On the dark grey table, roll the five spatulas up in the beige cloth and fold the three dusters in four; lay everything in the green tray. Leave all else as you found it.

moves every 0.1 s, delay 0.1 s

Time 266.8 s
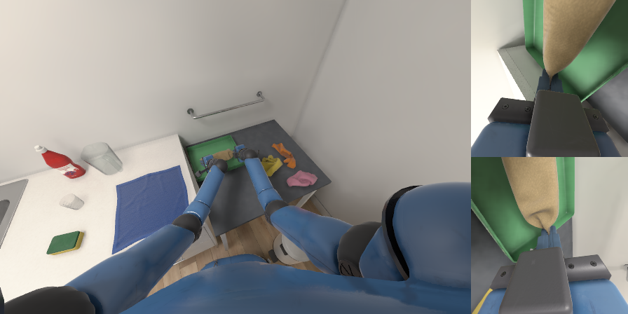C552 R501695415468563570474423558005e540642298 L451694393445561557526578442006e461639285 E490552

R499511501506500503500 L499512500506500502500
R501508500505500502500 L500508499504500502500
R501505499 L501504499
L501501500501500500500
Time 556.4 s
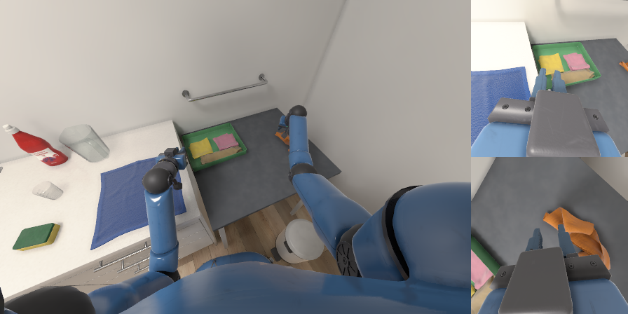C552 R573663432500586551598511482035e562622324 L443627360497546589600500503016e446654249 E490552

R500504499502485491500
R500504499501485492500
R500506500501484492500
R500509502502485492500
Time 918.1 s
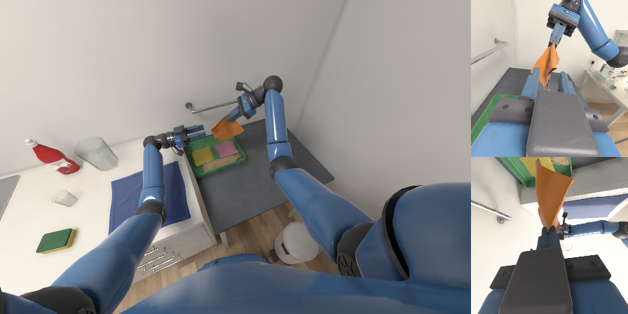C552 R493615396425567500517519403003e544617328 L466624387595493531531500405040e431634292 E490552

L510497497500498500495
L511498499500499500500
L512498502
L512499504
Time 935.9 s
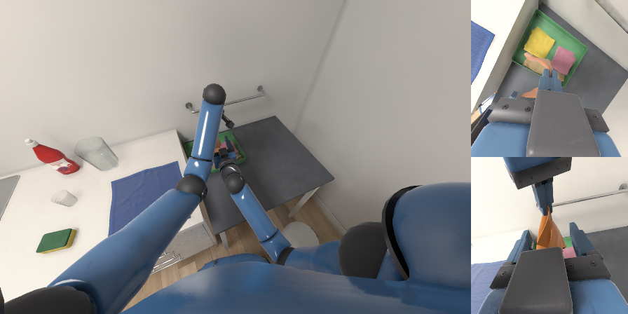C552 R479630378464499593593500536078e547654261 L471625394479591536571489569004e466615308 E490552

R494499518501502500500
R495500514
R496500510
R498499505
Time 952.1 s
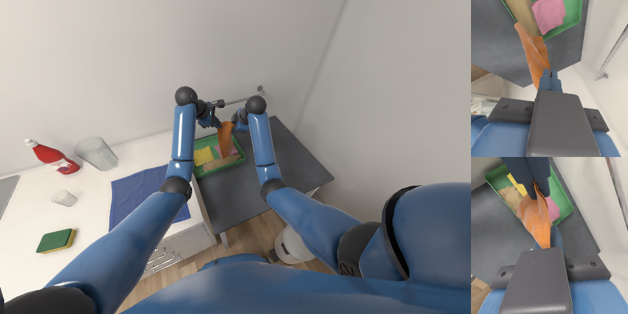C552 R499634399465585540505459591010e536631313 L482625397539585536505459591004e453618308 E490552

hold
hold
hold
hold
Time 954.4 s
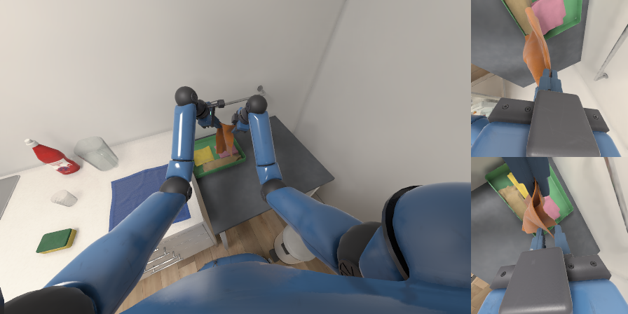C552 R500633399465585540505459591023e537631314 L482625397539585536505459591004e453618308 E490552

R503494497
R503495498
R503496498
R502496498
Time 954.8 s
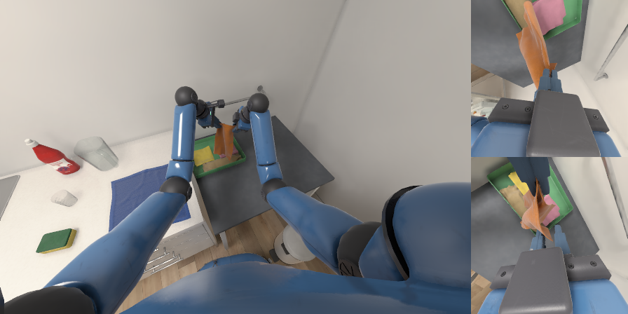C552 R501630398465585540505459591023e537631314 L482625397539585536505459591004e453618308 E490552

R501497499
hold
hold
hold
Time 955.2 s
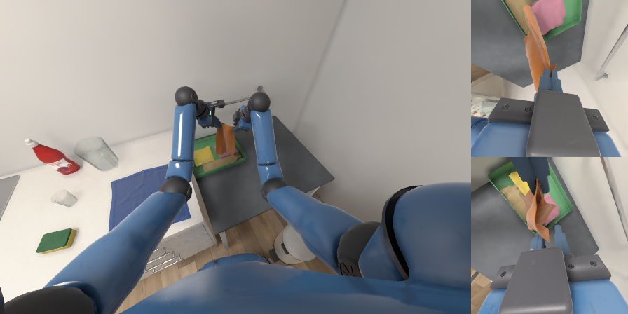C552 R502629397465585540505459591023e537631314 L482625397539585536505459591004e453618308 E490552

hold
hold
hold
hold
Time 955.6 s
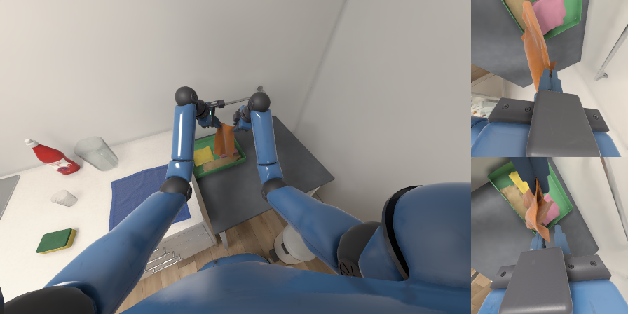C552 R502629397465585540505459591023e537631314 L482625397539585536505459591004e453618308 E490552

hold
hold
hold
hold
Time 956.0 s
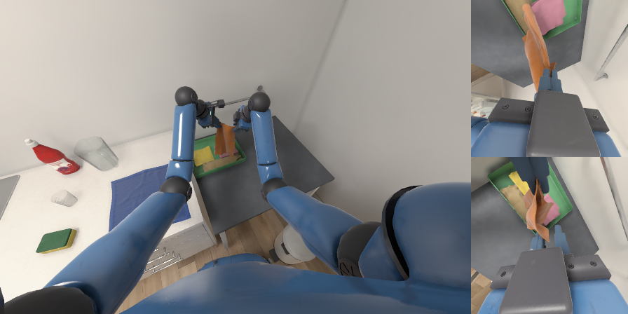C552 R502629397465585540505459591023e537631314 L482625397539585536505459591004e453618308 E490552

hold
hold
hold
hold
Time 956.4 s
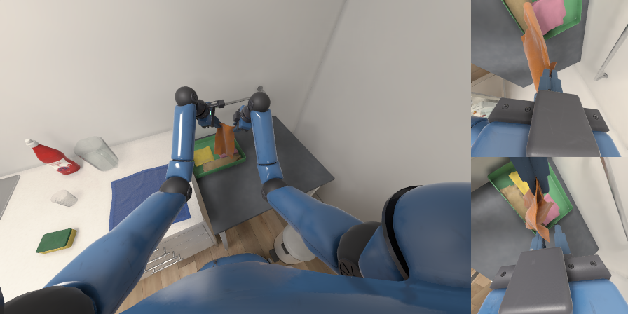C552 R502629397465585540505459591023e537631314 L482625397539585536505459591004e453618308 E490552

hold
hold
hold
hold
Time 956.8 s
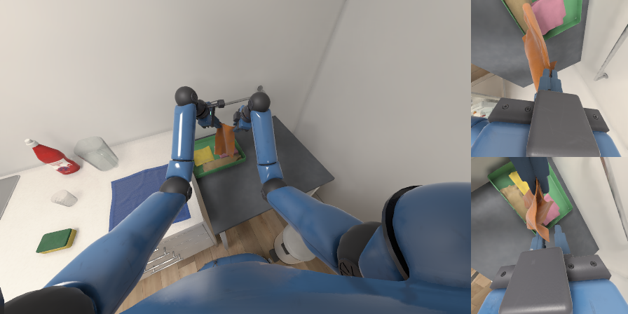C552 R502629397465585540505459591023e537631314 L482625397539585536505459591004e453618308 E490552

hold
hold
hold
R499499499
R498499498
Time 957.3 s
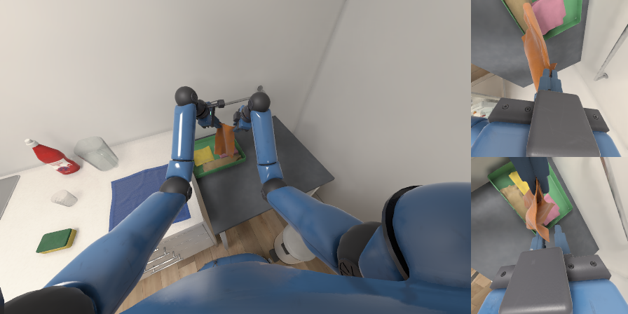C552 R502629397465585540505459591023e537631314 L482625397539585536505459591004e453618308 E490552

R497499498
R495499498
R495498498
R495498498
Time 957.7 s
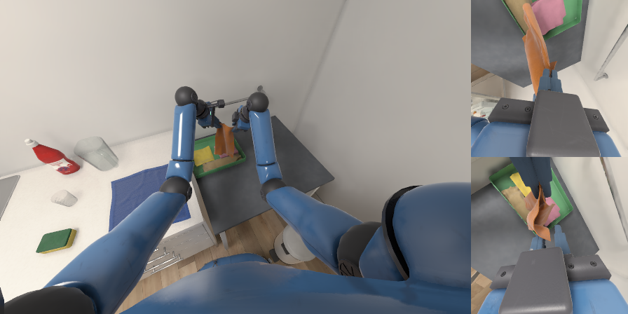C552 R500629397465585540505459591023e536631314 L482625397539585536505459591004e453618308 E490552

R496498498
R497499498
hold
hold
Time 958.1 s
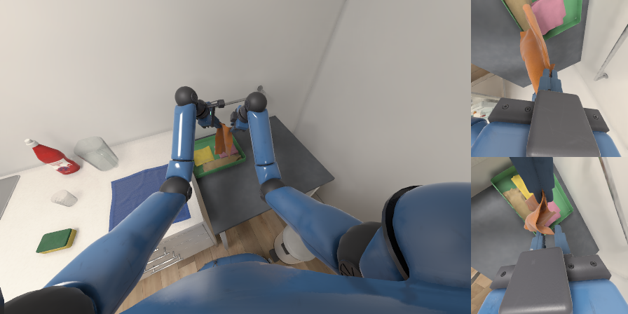C552 R498629396465585540505459591023e535631314 L482625397539585536505459591004e453618308 E490552

hold
hold
hold
hold
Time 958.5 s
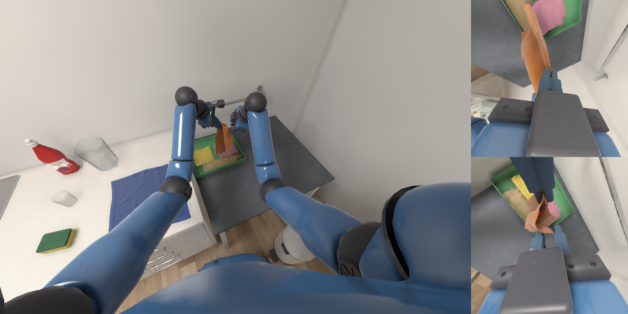C552 R498629396465585540505459591023e535631314 L482625397539585536505459591004e453618308 E490552

hold
hold
hold
hold
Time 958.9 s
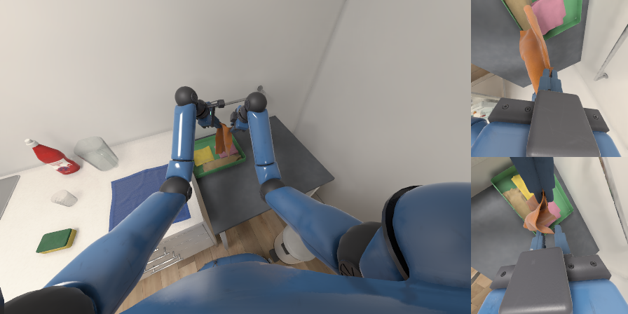C552 R498629396465585540505459591023e535631314 L482625397539585536505459591004e453618308 E490552

hold
hold
hold
hold
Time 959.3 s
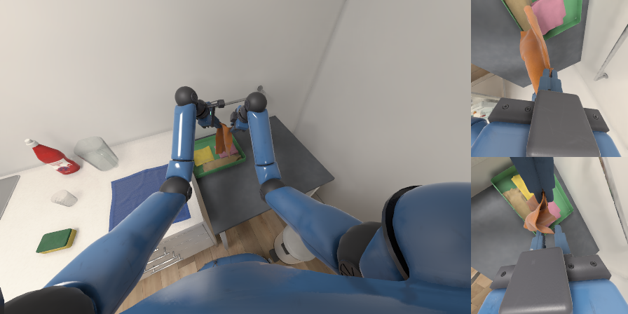C552 R498629396465585540505459591023e535631314 L482625397539585536505459591004e453618308 E490552

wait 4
R500499500500499500500
R500499500500498499500
R500500500501497498500
R500500500502496498500
R500499500503494498500
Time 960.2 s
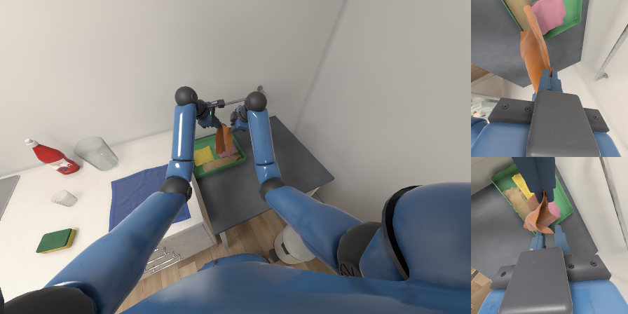C552 R498629396465585540502459591023e535630314 L482625397539585536505459591004e453618308 E490552

R501499501503493497500
R501500501503492497500
R500499501503491497500
R499499500503490498500
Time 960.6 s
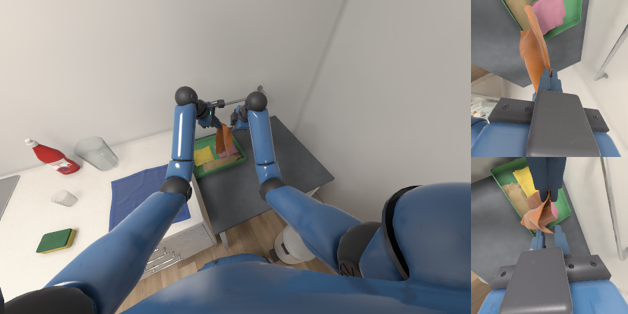C552 R499628397464585540491455589023e536630314 L482625397539585536505459591004e453618308 E490552

R499500500503489500500
R498500501503488501500
R498500501503487502500
R497500500502486502500
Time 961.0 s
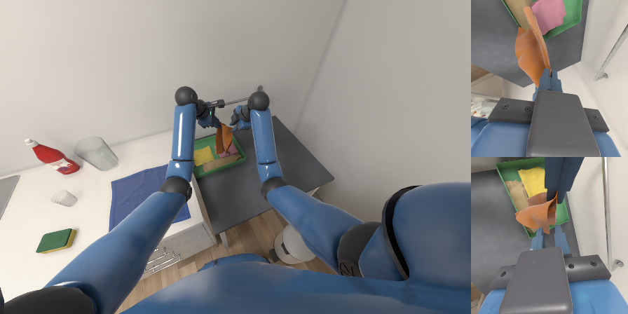C552 R498629397459583537476451584023e537630315 L482625397539585536505459591004e453618308 E490552

R497500499501486503500
R497500499500486503500
R497500498500486503500
R497499498500487503500
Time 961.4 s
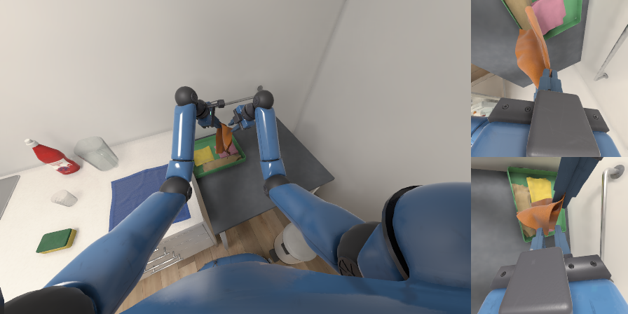C552 R497629397448581528461448576023e540629317 L482625397539585536505459591004e453618308 E490552

R497499498499489503500
R498500498499490502500
R498500498499492502500
R499499498499495502500
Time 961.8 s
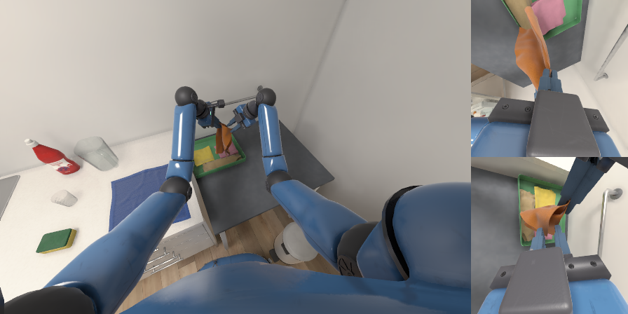C552 R495629396441579517450447568023e541626320 L482625397539585536505459591004e453618308 E490552

R499500499499497501500
R500500499499498500500
hold
hold
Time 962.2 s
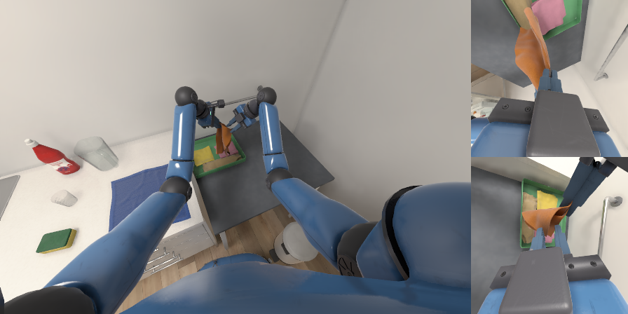C552 R495629396439578513446447566023e542625321 L482625397539585536505459591004e453618308 E490552

hold
hold
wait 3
R505498500500500500518
R512496499
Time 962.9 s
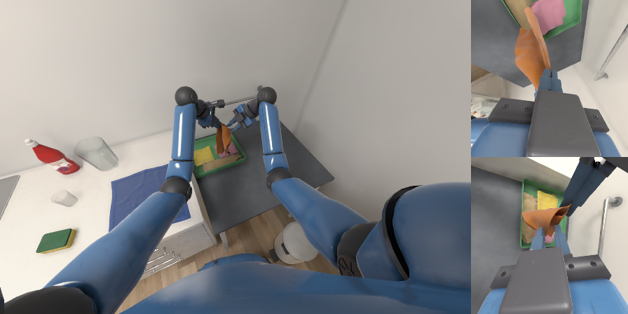C552 R495629396439578513446447566023e542625321 L482625397539585536505459591004e453618308 E490552

R519494499
R522494498500501501500
R517496495499504503500 L500500500500499502500
R510499492497508505500 L499500500500498504500
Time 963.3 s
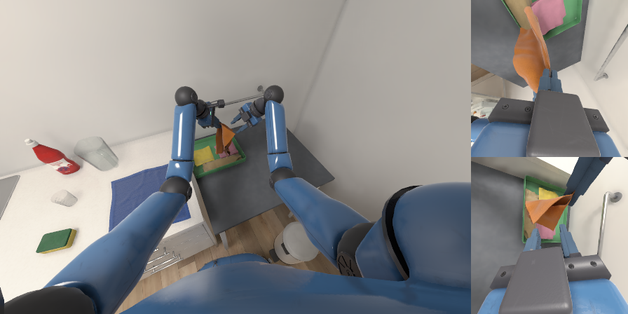C552 R502627395438578513447447566041e545625321 L482625397540585536505459591004e453618308 E490552

R506501491496511507500 L499499500500497504500
R503502490496512508500 L499499499500498504500
R502503490496512508500 L498500499499498505500
R503503490496512508500 L498500500500497505500
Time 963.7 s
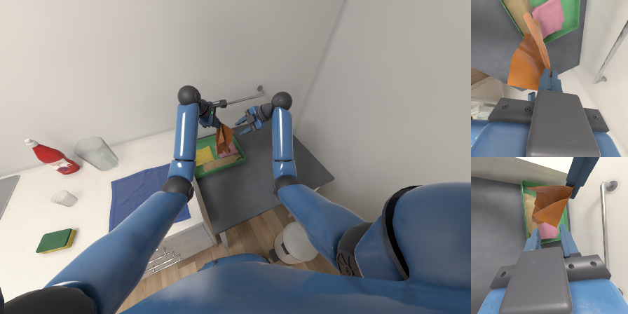C552 R506627392433572519463446576041e548631315 L482625397533587537505459591004e454618308 E490552

R503503491496512508500 L499500501500498505500
R503503491496512508500 L499500500500498505500
R503503491496512508500 L499500500500498505500
R503503490496512508500 L499500500500498505500
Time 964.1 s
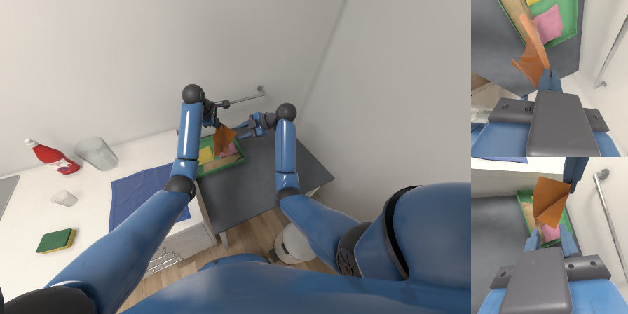C552 R507628387429565528485448584041e550638307 L481626397525589538505460592004e456617309 E490552

R503502490496512508500 L499500500500497504500
R504502491496512508500 L499500499500497504500
R504503491496512508500 L498500499500498505500
R503503491496512508500 L498500500500498505500
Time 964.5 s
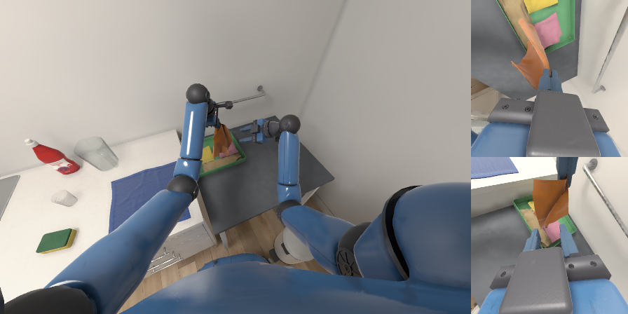C552 R509630383428558538508453588041e551644298 L481626397518591538504460592004e459617309 E490552

R503503491496513508500 L499500500500498505500
R503503491496513507500 L499500500500498505500
R500502492496512508500 L499500500500497505500
R495500493496512508500 L498500500500497505500
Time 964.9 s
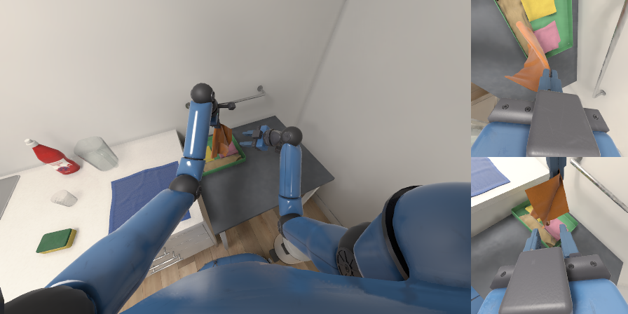C552 R510631379430552548530460587041e552648287 L480626397509592539505461592004e461616309 E490552

R493499494496512508500 L498500500500497506500
R493498495496512508500 L498500500500497506500
R493498495496512508500 L499500500500497506500
R493499494497512508500 L499499500499497506500
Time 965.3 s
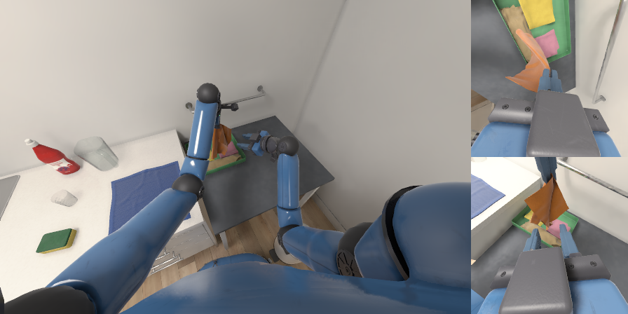C552 R508631377434547558550471581041e550651279 L479626397500592539504461592004e463615309 E490552

R493499494497512508500 L498499500499498506500
R494499494496512508500 L498500499500498505500
R494499494496512508500 L499500499500497505500
R493499494496512508500 L498500500500497506500
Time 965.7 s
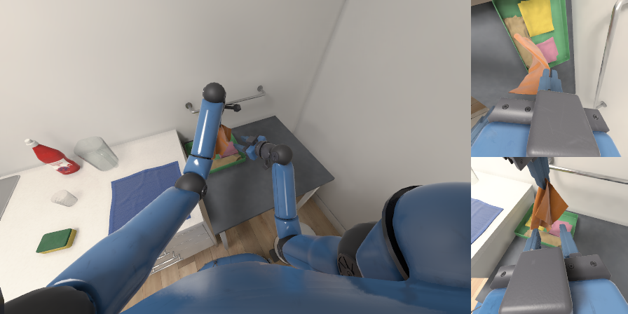C552 R505630375440543567568482572041e549653271 L478626397490592538504462593004e466614309 E490552

R493499494496512508500 L498500500500497506500
R494499494496512507500 L499500500500497506500
R495499495497510506500 L499499500500498505500
R497499496498507504500 L499499500500499503500
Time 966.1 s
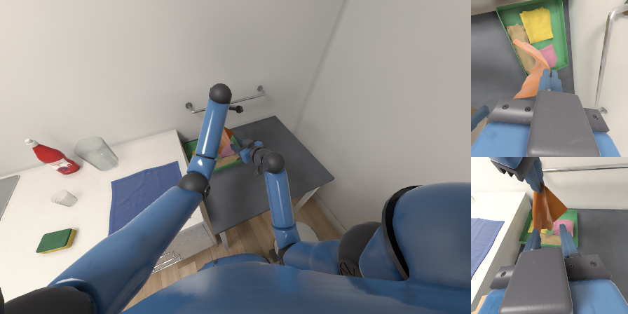C552 R502630372448541575581495558041e549654266 L478626397480591537503463593004e469613309 E490552

R499499498499503502500
R499500500500501501500
hold
R500500500
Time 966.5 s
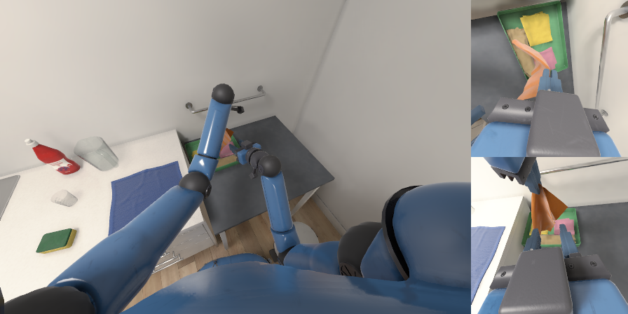C552 R501630371452540578585500553041e549654264 L477626397477590537503463593004e469612309 E490552

hold
hold
hold
hold
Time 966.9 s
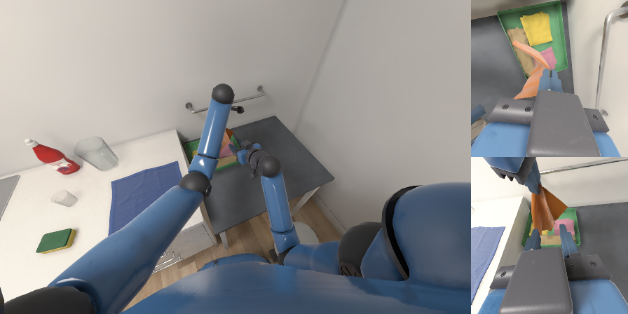C552 R501630371452540578585500553041e549654264 L477626397477590537503463593004e469612309 E490552

hold
hold
hold
hold
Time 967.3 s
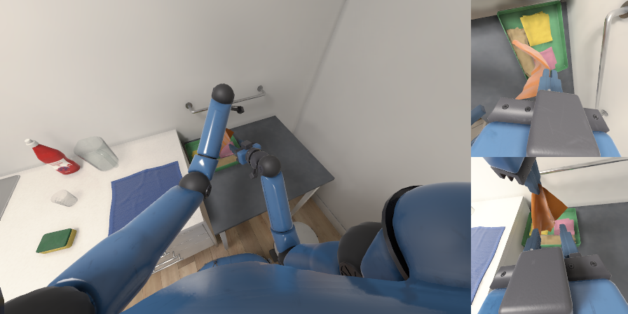C552 R501630371452540578585500553041e549654264 L477626397477590537503463593004e469612309 E490552

hold
hold
R499501502500500500495
R497502505499500500500
R495502508
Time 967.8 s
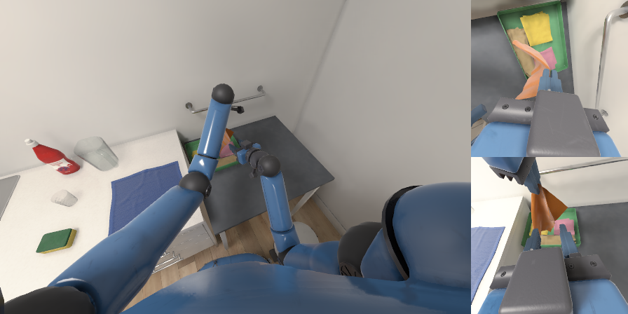C552 R501630372452540578585500553041e549654264 L477626397477590537503463593004e469612309 E490552

R494503510499500499500
R493504511
R493503511500500499495
R493503511499500500500
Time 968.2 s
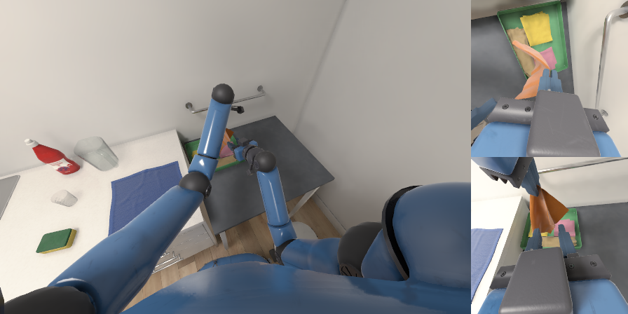C552 R498632376452542577585500553031e547653268 L477626397477590537503463593004e469612309 E490552

R494503511499499500500
R494503511
R494504511499500499500
R493503511
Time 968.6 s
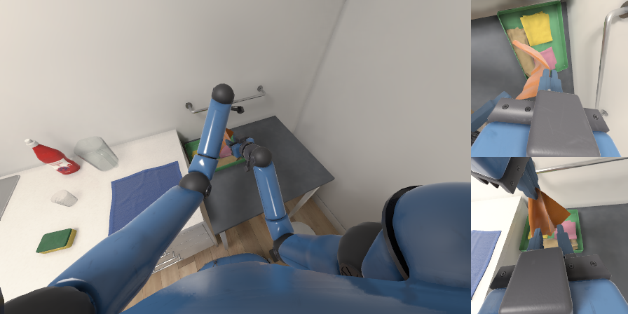C552 R495634382452543577585500553031e546652273 L477626397477590537503463593004e469612309 E490552

R494503511
R495503509
R497502506499500500500
hold
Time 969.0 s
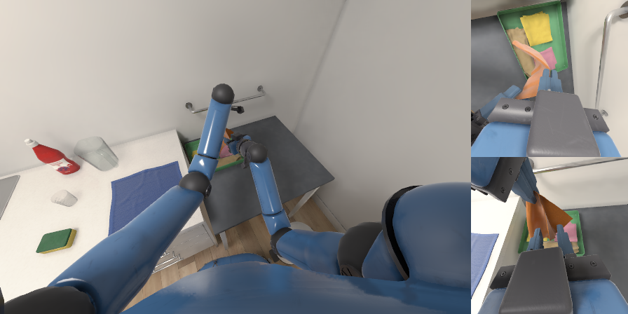C552 R492635386452544576585500553031e544651277 L477626397477590537503463593004e469612309 E490552

hold
R500500500
hold
R499499500500500500470
hold
R499499500501500500500
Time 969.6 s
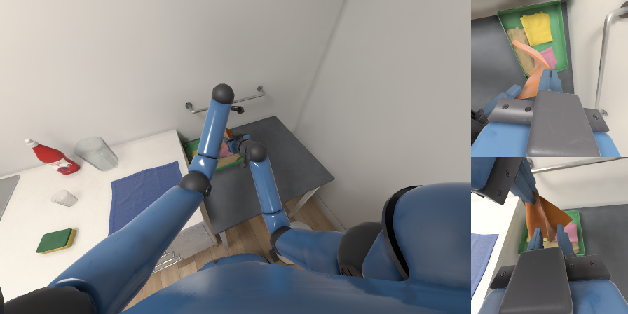C552 R492635387452544576585500553031e543651278 L477626397477590537503463593004e469612309 E490552

hold
hold
hold
hold
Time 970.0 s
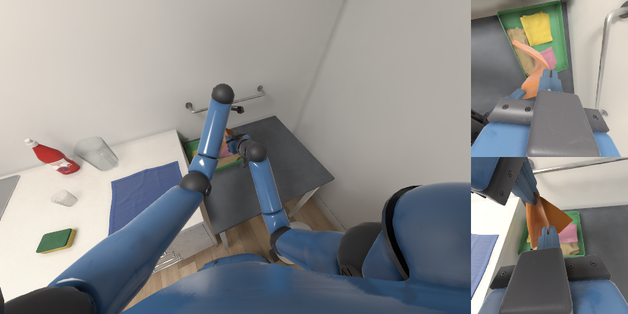C552 R492635387452544576585500553002e543651278 L477626397477590537503463593004e469612309 E490552

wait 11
R500497500 L500497499
R500491500e500491500 L500491499e501491500
R500484499e500482499 L500483500e500482500
R500480499e500479499 L500480500e500479500
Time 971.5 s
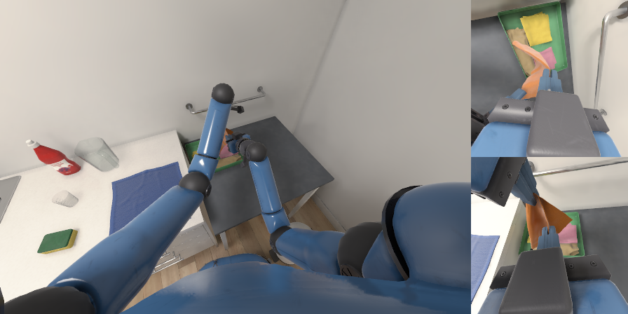C552 R492635387452544576585500553002e543652278 L477626397477590537503463593004e469613309 E490552

R500483499e500483499 L500483499e500483500
R500490499e500490500 L500490499e500490500
hold
hold
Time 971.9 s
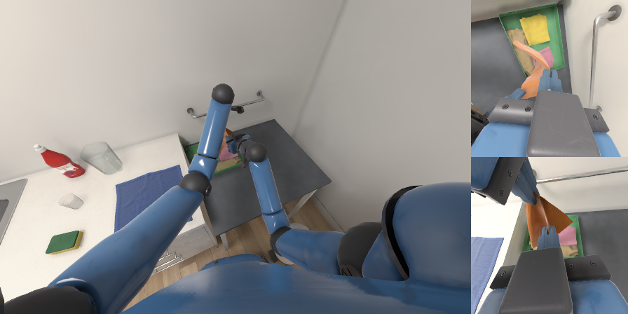C552 R492635387452544576585500553002e543651278 L477626397477590537503463593004e469612309 E490552

hold
hold
hold
hold
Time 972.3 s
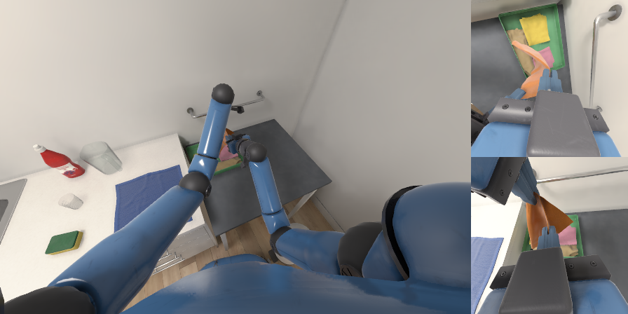C552 R492635386452544576585500553002e543651278 L477626397477590537503463593004e469612309 E490552

hold
hold
hold
hold
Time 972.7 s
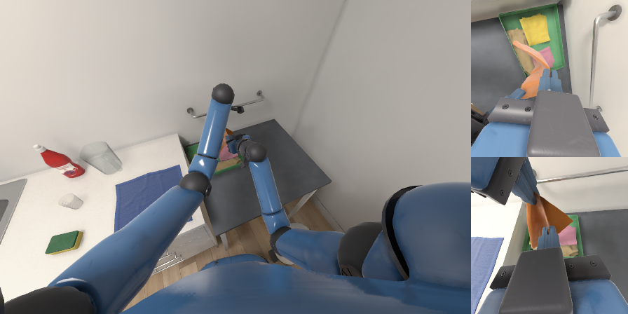C552 R492635386452544576585500553002e543651278 L477626397477590537503463593004e469612309 E490552

hold
hold
hold
hold
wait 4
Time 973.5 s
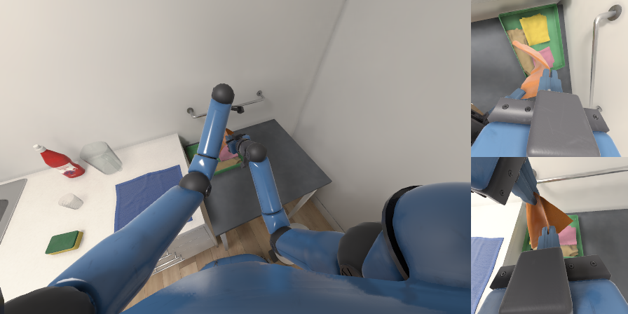C552 R492635386452544576585500553002e543651278 L477626397477590537503463593004e469612309 E490552

L500500500500500500532
hold
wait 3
L500499499
hold
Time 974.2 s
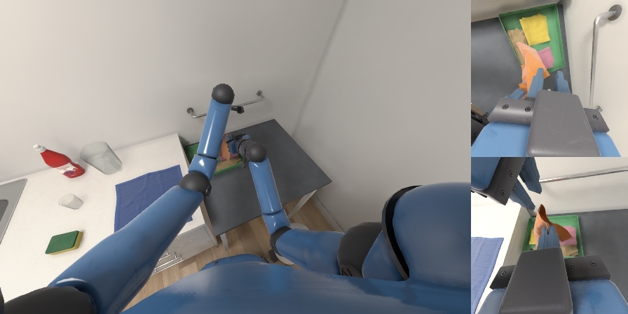C552 R492635386452544576585500553002e543651278 L477626397477590537503463593033e469612309 E490552

hold
hold
hold
R500499500500500499500
